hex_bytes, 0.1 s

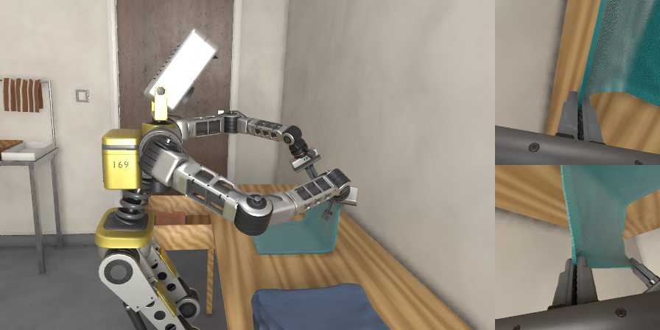R 331 404 1169, 31 56 77, -93 0 38, 3. L 292 401 1426, 53 84 7, -83 54 -12, 3. Base. Camera 1363, 1 24 97, 100 -5 0

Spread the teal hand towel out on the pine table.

82F7BF85580D7FF806FED8067EB8768027F8808FFE800800800
